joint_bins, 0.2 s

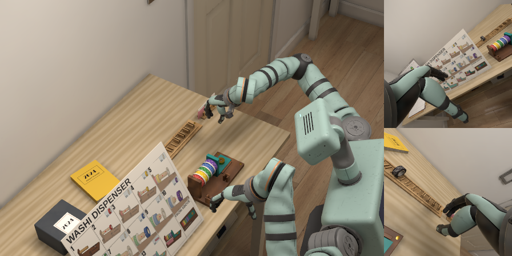R joints 116 72 -63 112 111 -123 126, 610 -203 127, 5 -1 -100, 93 -37 6, 28, tips 12 19 104, 20 59 105, 6 60 105. L joints 166 102 -77 114 165 -141 104, 405 299 317, 0 0 -100, -100 0 0, 81, tips 13 10 103, 18 -89 104, 3 -90 105. Torso joints 60. Base. Camera 183 1222 1533, 24 -67 -70, -95 -32 -1

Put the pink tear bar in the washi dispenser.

107 142 146 116 104 154 81 90 128 128 128 128 128 128 128 128 128 128 128 128 128 128 128 128 255 128 128 128 128 128 128 128 128 128 128 128 128 128
